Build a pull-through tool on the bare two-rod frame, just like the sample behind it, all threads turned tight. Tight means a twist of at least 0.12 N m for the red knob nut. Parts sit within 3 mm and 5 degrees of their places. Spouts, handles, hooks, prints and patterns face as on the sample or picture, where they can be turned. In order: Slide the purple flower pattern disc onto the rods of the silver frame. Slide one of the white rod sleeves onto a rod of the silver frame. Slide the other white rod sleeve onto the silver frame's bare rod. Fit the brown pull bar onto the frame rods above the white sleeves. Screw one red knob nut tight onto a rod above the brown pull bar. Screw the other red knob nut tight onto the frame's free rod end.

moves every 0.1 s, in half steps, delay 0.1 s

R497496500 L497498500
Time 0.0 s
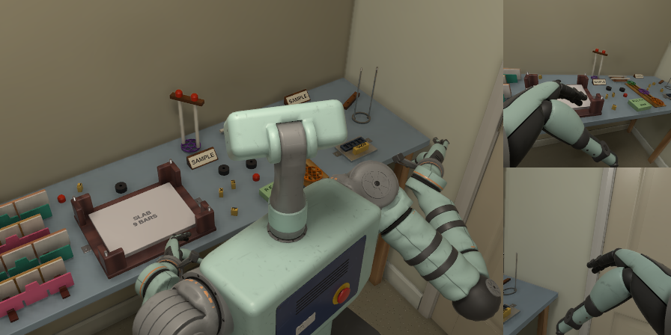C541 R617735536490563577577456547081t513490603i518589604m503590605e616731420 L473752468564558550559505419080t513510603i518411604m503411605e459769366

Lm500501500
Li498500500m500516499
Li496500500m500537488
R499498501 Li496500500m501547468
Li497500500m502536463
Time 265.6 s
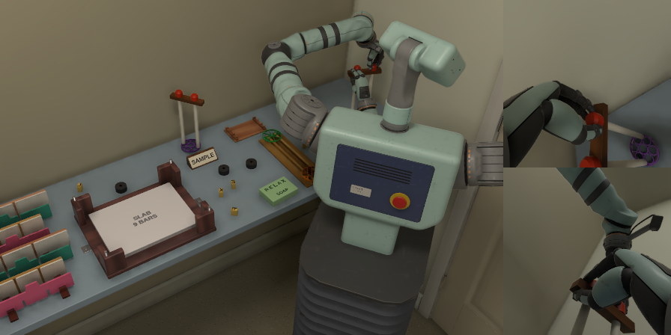C541 R591754665477500597500400500002t513529604i513548606m506538552e648766566 L608748668499600500424499435016t513475604i520445605m505446604e524716626

L501496499499610499500
L503496497499610499500
L503496497500608497500
L503496497501604499500
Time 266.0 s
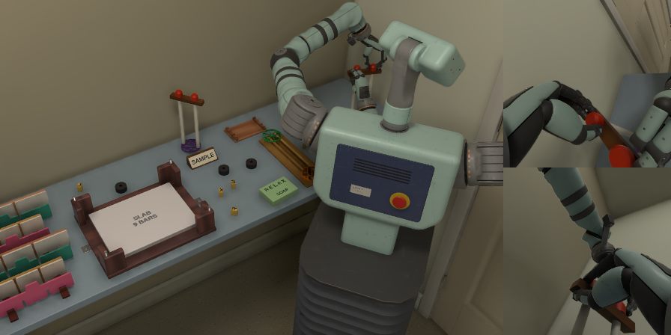C541 R591754665477500597500400500002t513529604i513548606m506538552e648766566 L608748668500600499401500512016t513474604i520445605m505446604e531722627

L503496497501598501500
L501496496501566501500t499489496
L502496493501526501500
hold
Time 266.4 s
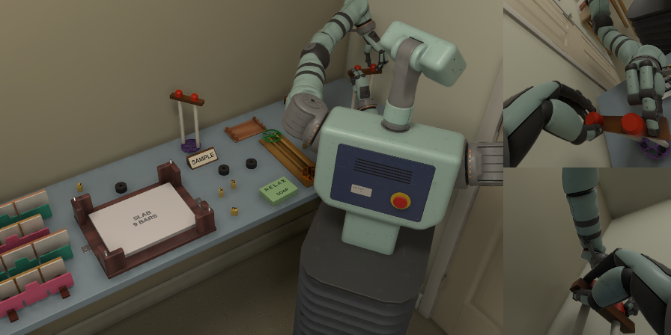C541 R591754665478500597500400500002t513529604i513548606m506538552e648766566 L609748668501600499424501565016t513474604i520445605m505446604e553717626

hold
hold
hold
hold
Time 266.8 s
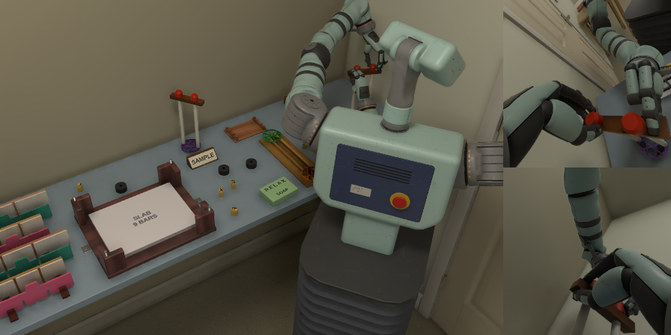C541 R591754665478500597500400500002t513529604i513548606m506538552e648766566 L608748668500600500424500565016t513475604i520445605m505446604e554717626

L503494494
hold
hold
L500496494500498500500t499490498i500505499
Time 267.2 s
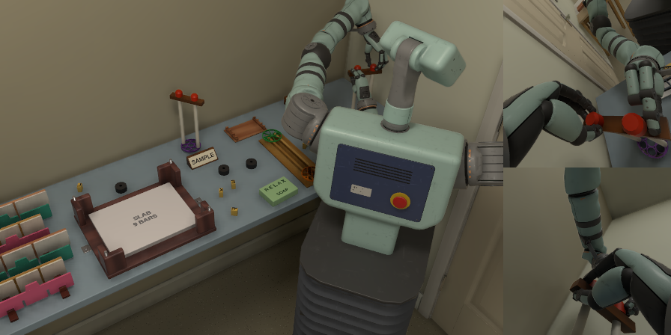C541 R591754665478500597500400500002t513529604i513548606m506538552e648766566 L609748668500600500424500565016t513475604i520446605m505446604e554716626

L500496494500488500500t499496499i500502499m500501499
L500496494501456501500t500501500i500499500m500499500e443534508
L499496496500422500500
L497494497500408500500t501501499i500498500m500498500
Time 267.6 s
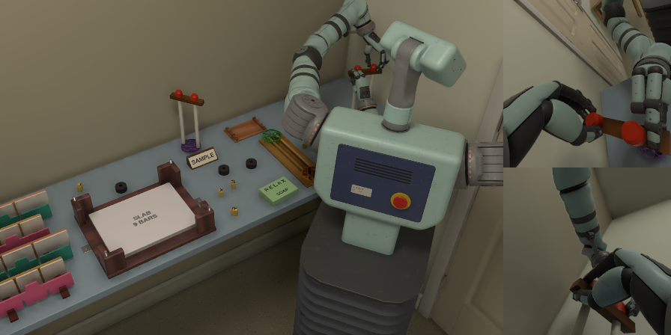C541 R591754665477500597500400500002t513529604i513548606m506538552e648766566 L609748668499600500411499545019t512477604i520445605m505445604e547720627

L499496499500406500500t501502500i500497500m500497500
L501496496501404499500t501503500i500495500m500496500
L503498494501406499500t501503500i500497500
L503498497499406499500t500503500i500498500
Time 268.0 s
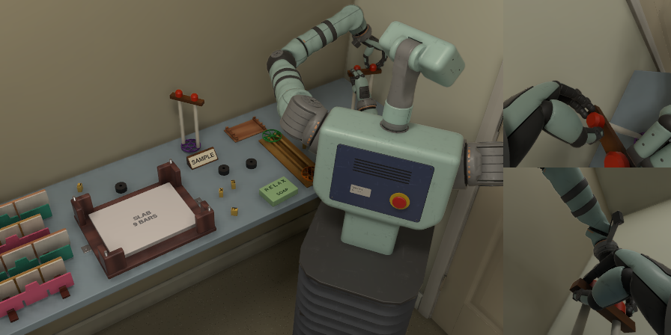C541 R591754665477500597500400500002t513529604i513548606m506538552e648767566 L608748668499600500403499475025t513479604i520441605m505441604e528723626

L501498499499406499500t500503500i500499500m500498500
L503496497501406499500e507474502
L503496497501404499500m501499501
L501496499500404500500
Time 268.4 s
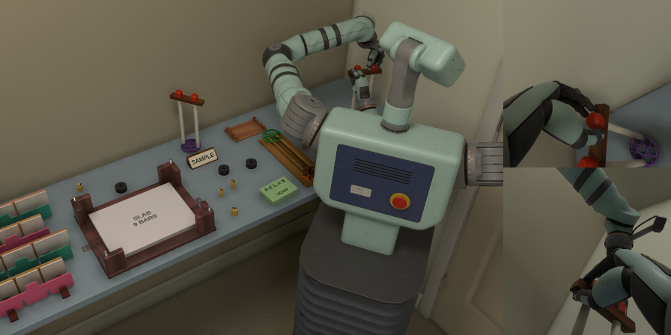C541 R591754665478500597500400500002t513529604i513548606m506538552e648767566 L608748668500600500443500418030t513482604i520440605m505439605e524717626

L500496497500404500500
L501496496500404500500
L503496497499404501500
L503496497499404501500e589448491
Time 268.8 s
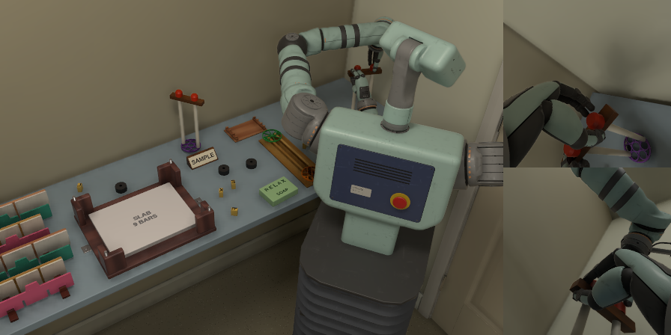C541 R591754665478500597500400500002t513529604i513548606m506538552e648766566 L608748668501600500511500401030t513482604i520440605m506439605e535709627

L500496497500410503500
L500494497501444501500
hold
hold
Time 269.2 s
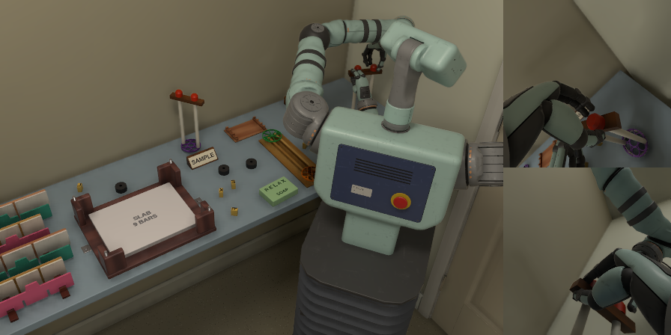C541 R591754665478500597500400500002t513529604i513548606m506538552e648766566 L609748668500600500559500419030t513482604i520440605m506439605e551700625

hold
hold
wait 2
L501498499
hold
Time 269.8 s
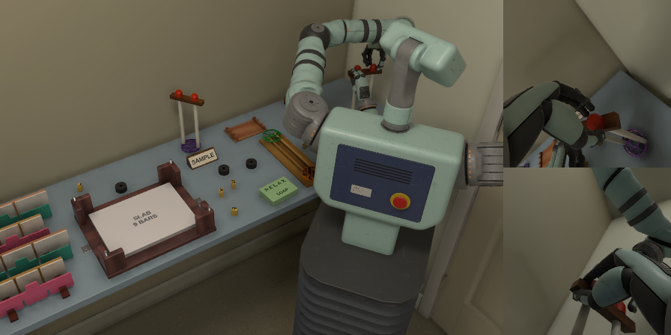C541 R591754665478500597500400500002t513529604i513548606m506538552e648766566 L608748668500600500559500419030t513482604i520440605m506439605e551700625

hold
hold
Lt500495501i500504501m500506500
L500498497500502500500t500490501i500510501m500511500
Lt500497500i500501500m500502499
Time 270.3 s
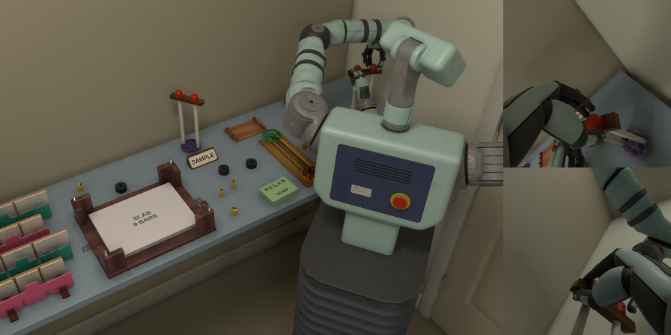C541 R591754665478500597500400500002t513529604i513548606m506538552e648766566 L609748668500600500558500419026t513480605i520441606m506442606e551700625

L501496499500502500500t500492498i499504498m499504498
L501496499500504500500t501488496i499504498m499505497
L500496497500512500500t501487496i499506498
L500496497500548500500
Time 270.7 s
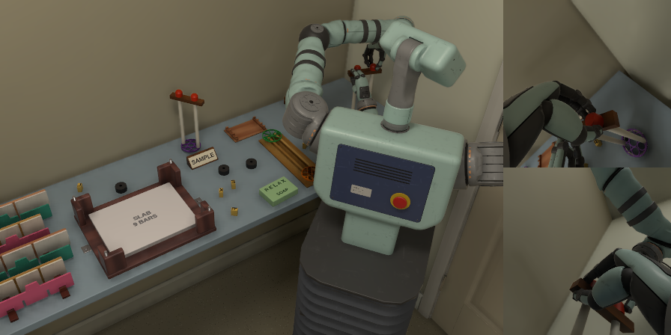C541 R591754665477500597500400500002t513529604i513548606m506538552e648766566 L609748668500600500556500417017t513475604i520445605m505446604e551700625

L500496497500586500500i499506499m500506499
L499496496500604500500t500491498i500505499m500505499
L499496496501608499500t500489497i499506499m500506498
L500498497500610497500m500505498
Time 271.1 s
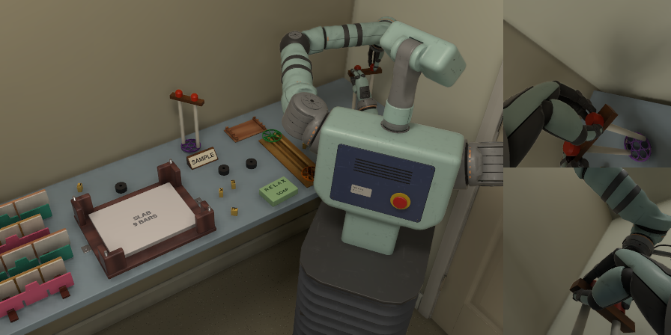C541 R591754665477500597500400500002t512529604i513548606m506538552e648766566 L609748668500600500496500400016t514475604i520446605m505447605e537708627

L501498499500610500500t499487496m500506498
L501496499500608500500
Rt507530485i508466479 L501498499499608499500
L501496499499608499500
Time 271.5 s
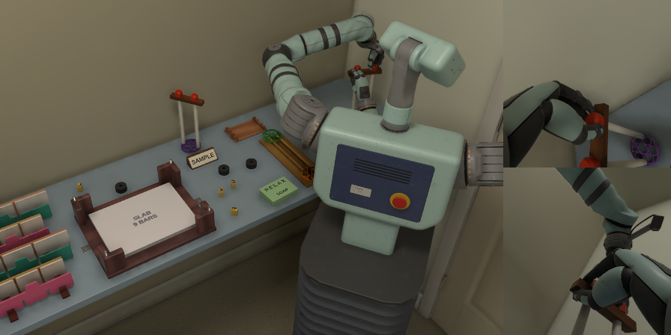C541 R591754665478500597500400500002t513529604i513548606m506538552e648766566 L608748668499600500424499435016t515475604i519446605m505448605e524717626

L501496499499610499500
L501498499499610499500t495487496i500506498m501504498
L503498497499608499500
L504496496500604500500t491488496
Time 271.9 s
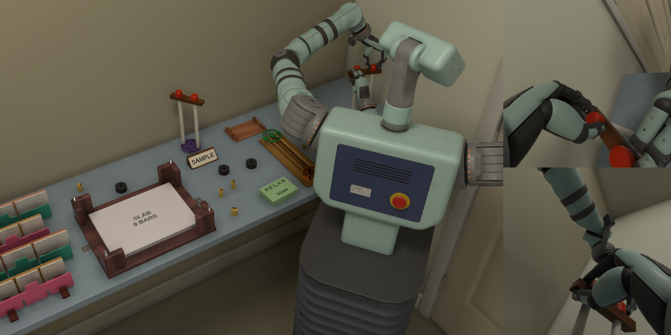C541 R591754665478500597500400500002t513528604i513548606m506538552e648766567 L608748668500600500401500510015t519474604i520446605m505448604e531723627

L504496496500598500500
R501498496500500500500 L503496494500568500500t489489496
L502496493500530500500
hold
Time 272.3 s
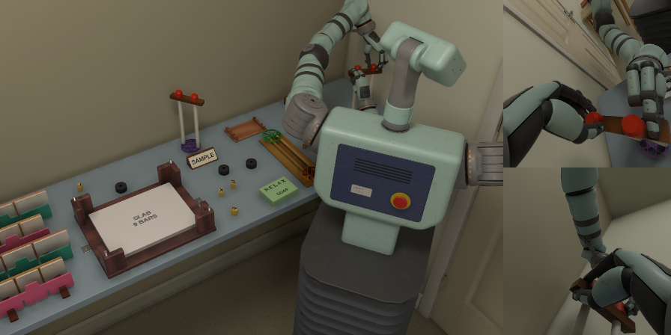C541 R591754665478500597500400500002t513529604i513548606m506538552e648766567 L609748669501600500423501563015t517474604i520446605m506447605e552718626

L497496494500502503500
hold
hold
L503496494500498500500t494490497i500505499
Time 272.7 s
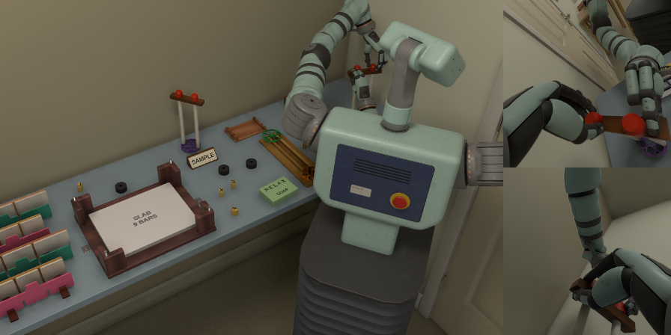C541 R591754665478500597500400500002t513529604i513548606m506538552e648766567 L608748668500600500424500565015t516474604i520446605m506446605e554717626

L501496496500488500500t496496499i500502500m500502500
L500496497500454500500t500501500i500499500m500499500
L500496494500420500500
L497496494500402500500t500501500i500498500m500498500
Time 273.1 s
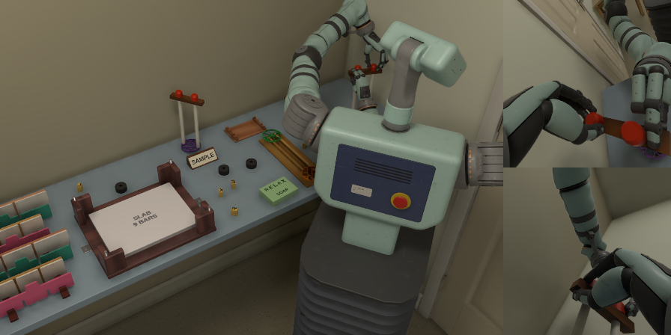C541 R591754665478500597500400500002t513529604i513548606m506538552e648766567 L609748669500600500410500544018t516476604i520445605m506445605e547720627

L499496496500398500500t501501500i500497500m500498500
L501498496499398499500t501503500i500495500m500496500
L504498496500400497500t499505500i500495500m500495500
L504496496501400499500t497506500i500497500
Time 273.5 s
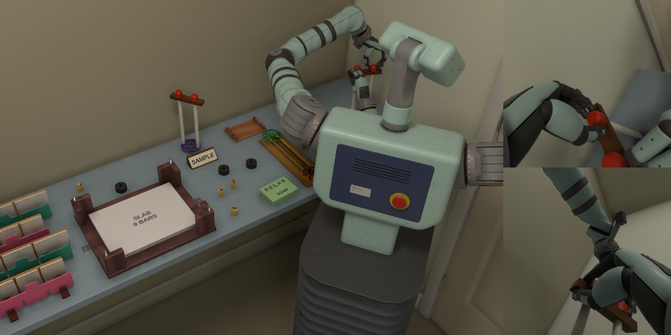C541 R591754665478500597500400500002t513529604i513548606m506538552e648766566 L608748668499600500405499469024t516479605i520441605m506442605e527722626

L503496497500398500500t497503500
L501496499499398499500
L501496499500398500500
L501496499500398500500
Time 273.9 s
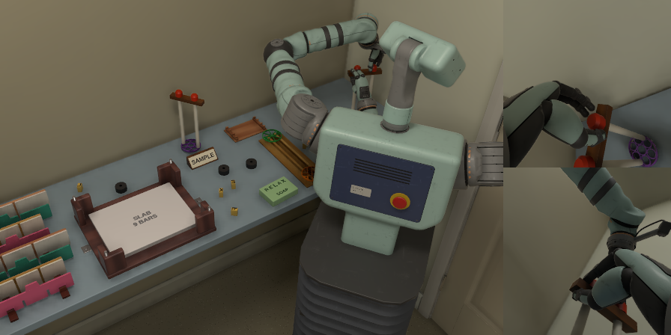C541 R591754665478500597500400500002t513529604i513548606m506538552e648766567 L608748668500600499452499412031t513483605i520439605m506439605e525714626

L501496499500398500500
Rt505530485 L501496496500396500500
L501496496501404501500
L503496497501440501500
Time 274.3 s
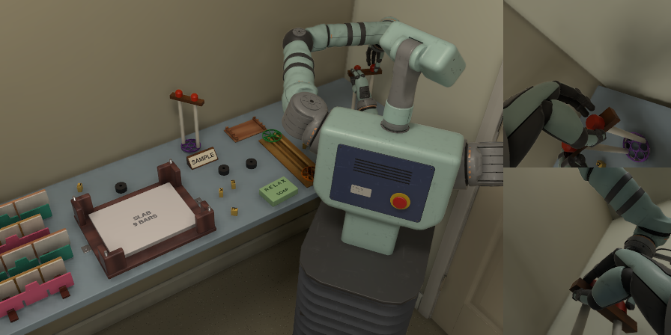C541 R591754665478500597500400500002t513529604i513548606m506538552e648766567 L609748668501600500527500404031t513483605i520439605m506439605e539705627

L500496497
hold
hold
L500496497
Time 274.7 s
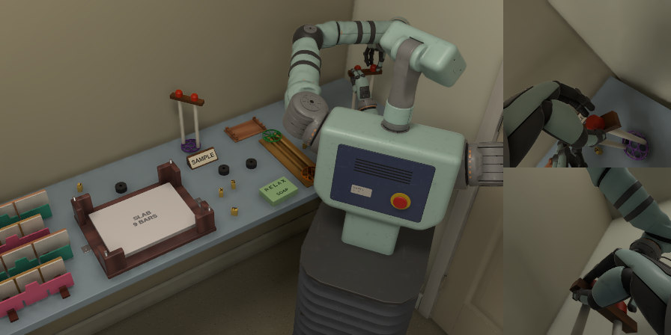C541 R591754665478500597500400500002t513529604i513548606m506538552e648766567 L608748668500600500543500410031t513483605i520439605m506439605e546701626

hold
Lt499496500i500502500m500502500
L503500497t499494500i500504500m500504500
L501502496i500504500m500504500
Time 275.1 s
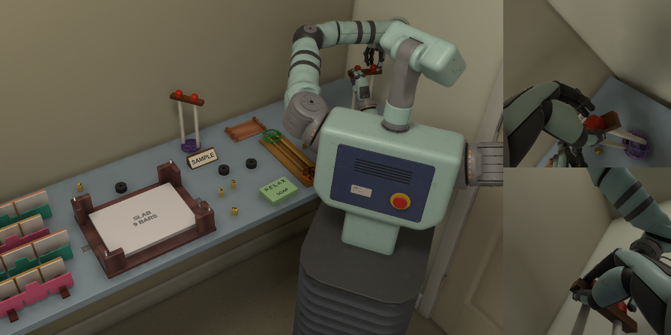C541 R591754665478500597500400500002t513529604i513548606m506538552e648766567 L609748668500600500543500410028t513481605i520440605m506440605e546701626

Lt500495500i500504500m500504500
Lt500501500i500504500m500504500
Li500504500m500504500
Lt501493498i499502499m500502499
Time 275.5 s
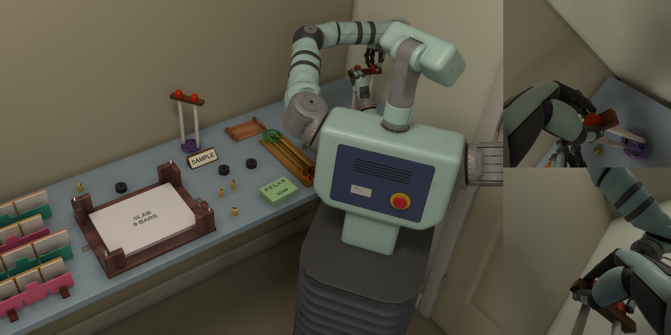C541 R591754665478500597500400500002t513529604i513548606m506538552e648766567 L609748668500600500543500410020t513478605i520445605m506445605e546702626

Lt502476492i498508497m499509496
L500496497500508500500t504464483i498514494m499515492
L500496497500538500500t505464481i498517493m499518491
L500496497500568500500t504465481i497518492m499519490
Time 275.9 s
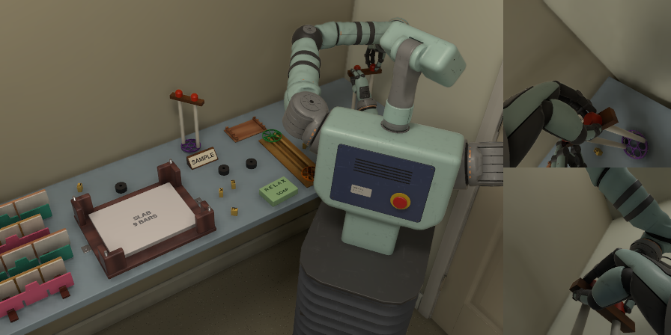C541 R591754665478500597500400500002t513529604i513548606m506538552e648766567 L609749668500600500537500407014t514473604i520447604m506446605e546702626

L500496497500582500500i497518493
L500496497500586500500t499466482m497517492
L501496499501586499500t495468484i498516494m497514494
R500498494500500500500 L501496499501580499500t491471487i498512496m498510495
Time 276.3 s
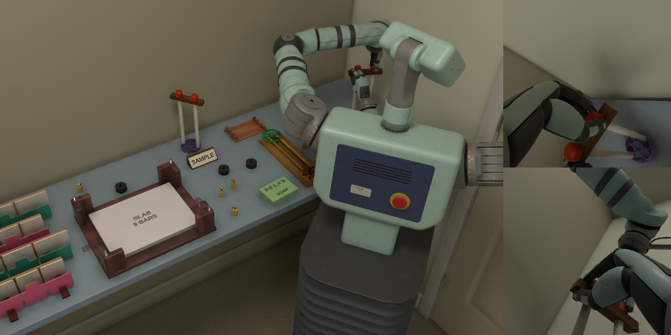C541 R591754665478500597500400500002t513529604i513548606m506538552e648766567 L608749668499600500478500403012t523474604i521448604m506450604e532709627

L501494499501550499500t488476490i498509497m500506497
L504494499499520499500t483481492i500508497m501503498
L504496499t482486495i499506498m501501499
Lt483489496i500505498m501500499
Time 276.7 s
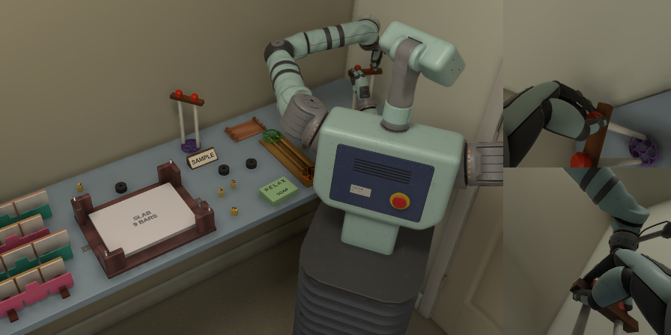C541 R591754665478500598500400500002t513529604i513548606m506538552e648766567 L608749668500600500450500414010t525472603i520447605m504451604e526714626

Lt483490496i499507498
L501496499500500500500t495494499i500504499m501500500
L501496499500498500500t499499500i499500500m500501500
L503496497500480500500t501500500i500498500m500501500
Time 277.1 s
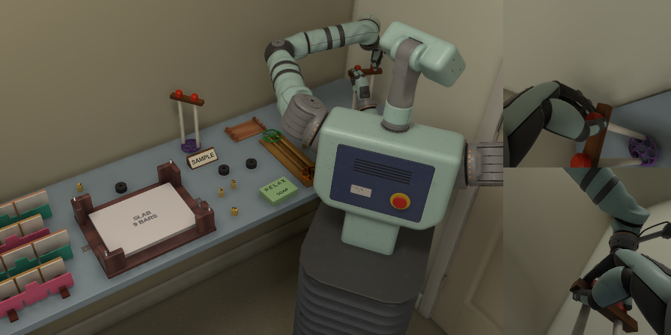C541 R591754665478500598500400500002t513529604i513548606m506538552e648766567 L609749668500600500450500413012t525473604i520447605m504450604e526714626

L501498496500438500500t500501500i500497500m500499500
L501498496500406500500t500501500i500497500m500498500
L503496497500394500500t500502500i500497501m500497500
L504494499501408501500t496508500i500493500m500492500
